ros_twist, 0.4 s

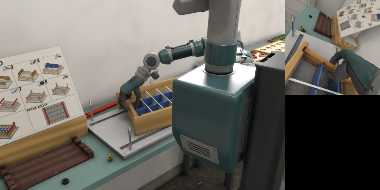R 528 -171 67, 0 -1 -100, 54 84 -1, 26, tips 15 26 124, 23 67 125, 6 67 126, -10 40 66, -22 39 60. Base. Camera -253 630 660, 60 -67 -43, -76 -65 -3

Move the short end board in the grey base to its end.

twist: {linear: {x: -0.001, y: 0.000, z: -0.005}, angular: {x: 0.00, y: 0.00, z: 0.00}}
gripper: {position: 0.022}
thumb: {thumb_x: 0.002, thumb_y: 0.013, thumb_z: 0.000}
index: {index_x: -0.003, index_y: -0.010, index_z: 0.000}
middle: {middle_x: -0.003, middle_y: -0.010, middle_z: 0.000}
ring: {ring_x: 0.000, ring_y: 0.000, ring_z: 0.000}
little: {little_x: 0.000, little_y: 0.000, little_z: 0.000}
cmd_vel: {linear: {x: 0.000, y: 0.000}, angular: {z: 0.000}}
